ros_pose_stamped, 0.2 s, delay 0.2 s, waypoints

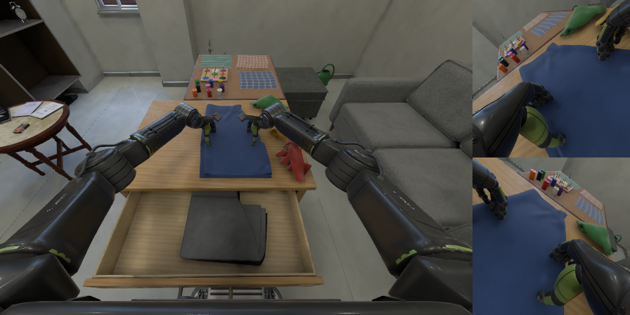R 688 -69 785, -2 14 -99, 99 14 0, 70, tips 15 4 124, 21 89 125, 4 89 125, -12 90 122, -27 89 109. L 690 116 783, -2 -13 -99, -99 14 0, 70, tips 15 -4 124, 21 -89 125, 4 -89 125, -13 -90 122, -27 -88 110. Base. Head 0 50. Camera 102 0 1336, 64 0 -77, 0 -100 0
right_pose: {position: {x: 0.6879, y: -0.0693, z: 0.7854}, orientation: {x: -0.654, y: -0.753, z: -0.048, w: 0.055}}
right_gripper: {position: 0.0698}
right_thumb: {thumb_x: 0.0150, thumb_y: 0.0042, thumb_z: 0.1241}
right_index: {index_x: 0.0208, index_y: 0.0890, index_z: 0.1252}
right_middle: {middle_x: 0.0039, middle_y: 0.0890, middle_z: 0.1254}
right_ring: {ring_x: -0.0122, ring_y: 0.0901, ring_z: 0.1216}
right_little: {little_x: -0.0266, little_y: 0.0886, little_z: 0.1089}
left_pose: {position: {x: 0.6905, y: 0.1160, z: 0.7832}, orientation: {x: 0.653, y: -0.754, z: 0.040, w: 0.050}}
left_gripper: {position: 0.0699}
left_thumb: {thumb_x: 0.0151, thumb_y: -0.0041, thumb_z: 0.1243}
left_index: {index_x: 0.0207, index_y: -0.0887, index_z: 0.1252}
left_middle: {middle_x: 0.0041, middle_y: -0.0895, middle_z: 0.1251}
left_ring: {ring_x: -0.0126, ring_y: -0.0900, ring_z: 0.1219}
left_little: {little_x: -0.0267, little_y: -0.0878, little_z: 0.1095}
base: {forward: 0.0000, left: 0.0000, turn_left: 0.000}
head: {pan: 0.000, tilt: 0.871}

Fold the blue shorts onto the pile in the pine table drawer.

right_pose: {position: {x: 0.6875, y: -0.0694, z: 0.7763}, orientation: {x: -0.656, y: -0.751, z: -0.044, w: 0.052}}
right_gripper: {position: 0.0703}
right_thumb: {thumb_x: 0.0152, thumb_y: 0.0039, thumb_z: 0.1240}
right_index: {index_x: 0.0208, index_y: 0.0892, index_z: 0.1252}
right_middle: {middle_x: 0.0040, middle_y: 0.0899, middle_z: 0.1254}
right_ring: {ring_x: -0.0122, ring_y: 0.0903, ring_z: 0.1216}
right_little: {little_x: -0.0266, little_y: 0.0884, little_z: 0.1089}
left_pose: {position: {x: 0.6899, y: 0.1160, z: 0.7754}, orientation: {x: 0.649, y: -0.758, z: 0.042, w: 0.050}}
left_gripper: {position: 0.0700}
left_thumb: {thumb_x: 0.0153, thumb_y: -0.0039, thumb_z: 0.1241}
left_index: {index_x: 0.0206, index_y: -0.0889, index_z: 0.1252}
left_middle: {middle_x: 0.0041, middle_y: -0.0897, middle_z: 0.1251}
left_ring: {ring_x: -0.0126, ring_y: -0.0894, ring_z: 0.1214}
left_little: {little_x: -0.0277, little_y: -0.0913, little_z: 0.1081}
base: {forward: -0.0004, left: -0.0003, turn_left: 0.000}
